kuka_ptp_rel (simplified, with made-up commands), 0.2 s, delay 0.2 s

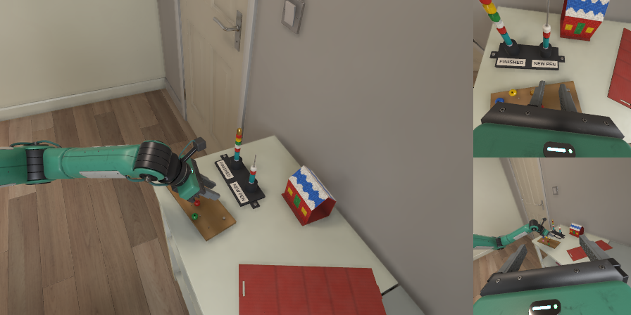R joints 30 20 0 143 -106 82 -3, 447 -105 382, 45 88 -16, 89 -45 4, 110. L joints 22 42 -19 110 -153 77 33, 650 371 82, 66 7 -75, 10 -99 0, 30. Torso joints 602. Base. Camera 557 -126 737, 20 67 -72, 97 -22 7

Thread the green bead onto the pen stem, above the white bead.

R: PTP_REL {A1 -0.02, A2 0.00, A3 0.01, A4 -0.06, A5 0.02, A6 -0.02, A7 -0.05}
L: PTP_REL {A1 -3.08, A2 0.26, A3 -0.03, A4 3.01, A5 -1.86, A6 -0.11, A7 1.72}
